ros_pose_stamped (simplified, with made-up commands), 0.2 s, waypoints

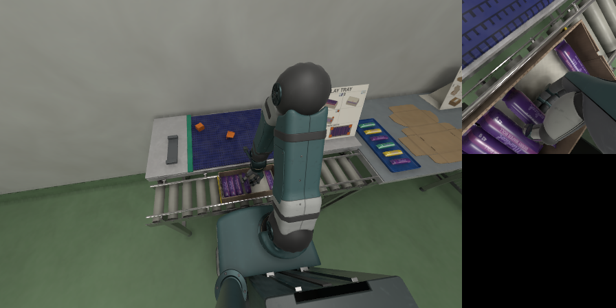R 329 40 859, -18 60 -78, 1 -79 -61, 29, tips 15 24 124, 21 68 125, 4 69 125. Base. Head -7 56. Camera 10 164 1610, 56 -7 -83, -12 -99 0
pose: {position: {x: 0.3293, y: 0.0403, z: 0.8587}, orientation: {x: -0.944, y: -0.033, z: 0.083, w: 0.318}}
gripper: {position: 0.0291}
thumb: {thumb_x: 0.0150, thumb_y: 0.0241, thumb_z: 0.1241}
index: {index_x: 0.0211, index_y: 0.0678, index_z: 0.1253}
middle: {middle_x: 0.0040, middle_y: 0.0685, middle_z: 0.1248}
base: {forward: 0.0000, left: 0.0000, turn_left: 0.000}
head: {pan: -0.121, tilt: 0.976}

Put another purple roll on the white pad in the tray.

pose: {position: {x: 0.3299, y: 0.0396, z: 0.8590}, orientation: {x: -0.943, y: -0.040, z: 0.084, w: 0.319}}
gripper: {position: 0.0145}
thumb: {thumb_x: 0.0150, thumb_y: 0.0281, thumb_z: 0.1241}
index: {index_x: 0.0211, index_y: 0.0649, index_z: 0.1253}
middle: {middle_x: 0.0040, middle_y: 0.0675, middle_z: 0.1248}
